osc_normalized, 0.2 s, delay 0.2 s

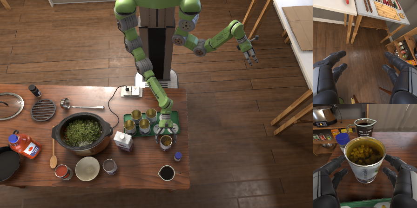R 768 46 62, 87 -1 -50, -1 -100 0, 91, tips 19 -54 146, 18 54 147, -18 54 147, -18 -53 146. L 282 627 302, 38 60 -70, 92 -17 35, 91, tips 18 54 146, 18 -53 147, -18 -54 147, -18 54 146. Base. Camera 1233 -35 1551, -45 1 -90, 2 100 1

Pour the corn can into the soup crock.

[0.004, 0.002, -0.009, 0.000, 0.000, 0.000, -0.45, 0.000, 0.000, 0.000, 0.000, 0.000, 0.000, 0.000, 0.000, 0.000, 0.000, 0.000, 0.000, 0.000, 0.000, 0.000, 0.000, 0.000, 0.000, -0.43, 0.000, 0.000, 0.000, 0.000, 0.000, 0.000, 0.000, 0.000, 0.000, 0.000, 0.000, 0.000, 0.000, 0.000, 0.000]
